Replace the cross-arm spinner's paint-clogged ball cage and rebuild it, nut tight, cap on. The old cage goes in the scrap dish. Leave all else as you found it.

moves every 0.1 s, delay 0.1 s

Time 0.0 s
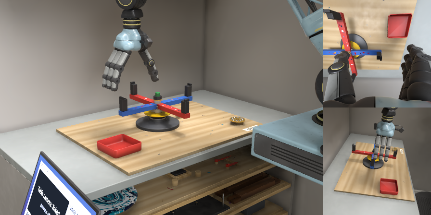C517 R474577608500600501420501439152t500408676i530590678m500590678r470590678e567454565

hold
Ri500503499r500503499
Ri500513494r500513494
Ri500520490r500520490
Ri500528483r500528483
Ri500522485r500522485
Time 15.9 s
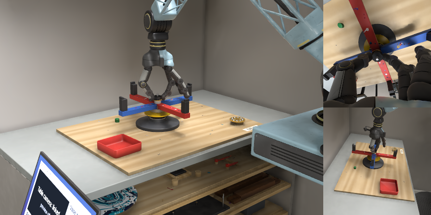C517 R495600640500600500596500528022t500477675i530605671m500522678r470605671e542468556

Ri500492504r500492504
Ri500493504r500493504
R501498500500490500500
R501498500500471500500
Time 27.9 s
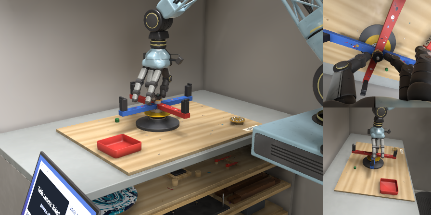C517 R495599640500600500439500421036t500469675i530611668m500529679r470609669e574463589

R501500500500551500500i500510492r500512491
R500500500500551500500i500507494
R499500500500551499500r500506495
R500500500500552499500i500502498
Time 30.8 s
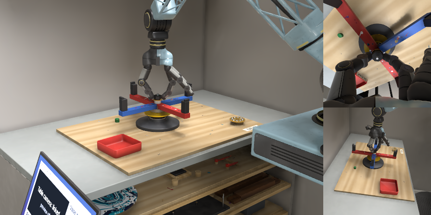C517 R495599640500600500600500503026t500474675i530623658m500523678r470623658e540469553

R500500500t500511496i500492506m500483494r500492506
Rt500510497i500492506r500492506
Ri500492505r500492505
Ri500492505r500492505
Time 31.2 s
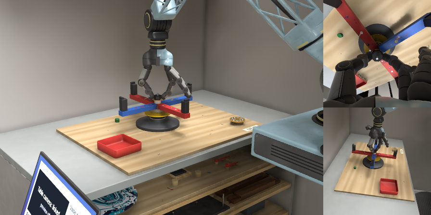C517 R495599640500600500600500503024t500475675i530613666m500523677r470614665e540469553

Ri500492505r500492505
Ri500492505r500492505
Ri500492504r500492505
Ri500493503r500491504
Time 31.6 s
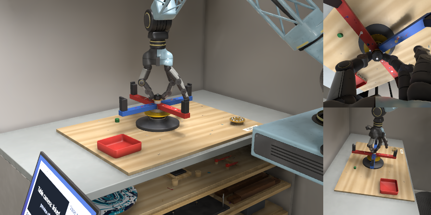C517 R495599640500600500600500503024t500475675i530603672m500523677r470604672e540469553

R500501500i500494502r500494503
hold
hold
R500500500500480501500
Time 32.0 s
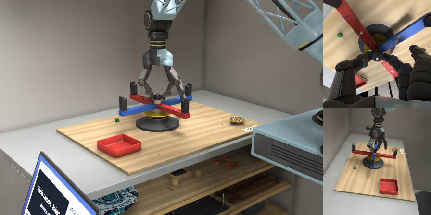C517 R495599640500600500600500503024t500475675i530595676m500523677r470596676e540469553

R500500500500460501500
R501500501500449501500
R500500501501448500500
R500500500501448500500
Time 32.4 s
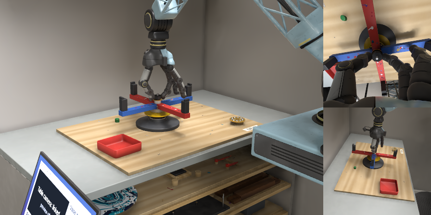C517 R495599640500600500585500552024t500475675i530595676m500522677r470596676e544467557

R501500500500448500500
R501500500500449500500
R500500500500449501500
R501500500500449501500
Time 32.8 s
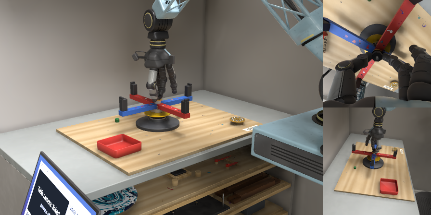C517 R495599640500600501529499596024t500475675i530595676m500522677r470596676e551464563

R501500500500449500500
R501500500500449500500
R501500500500448500500
R501500500500448500500
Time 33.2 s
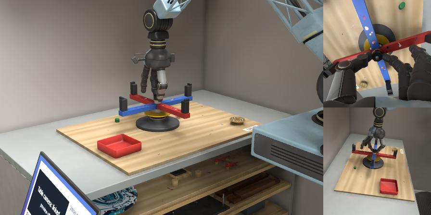C517 R495599640500600500460500591024t500475675i530595676m500523677r470596676e557462570

R501500500500449500500
R501500500500449500500
R501500500500449500500
R501500500500449500500
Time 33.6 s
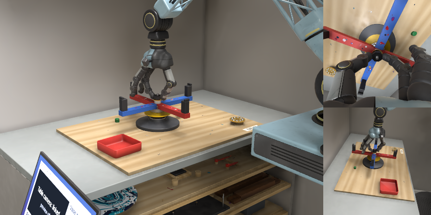C517 R495599640500600501409500542024t500475675i530595676m500523677r470596676e563462576

R501500500500449500500
R502500500499448500500e512501514
R502500500499448500500
R501500500500449500500
